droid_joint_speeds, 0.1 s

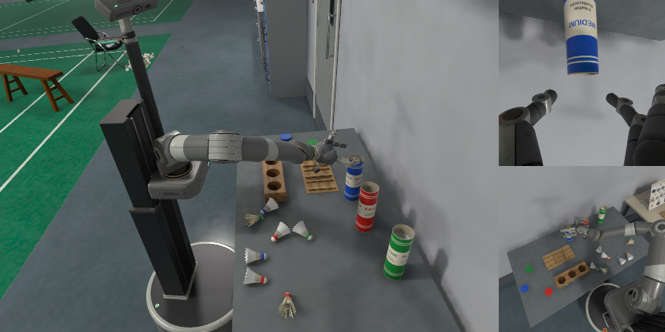R joints 43 65 63 112 6 -34 -133, 785 171 276, 83 45 -33, -44 89 10, 91, tips 0 -58 176, 30 125 157, 0 56 178, -30 125 157. Torso joints 777. Base. Camera 580 -1068 1133, -16 79 -59, 99 12 -9

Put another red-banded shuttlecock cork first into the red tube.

[0.34, -0.52, -0.12, 0.28, -0.17, 0.89, -0.11, 0.40, 0.000, 0.000, 0.000, 0.000, 0.000, 0.000, 0.000, 0.000, 0.000, 0.000, 0.000, 0.000, 0.000, 0.000, 0.000, 0.00]
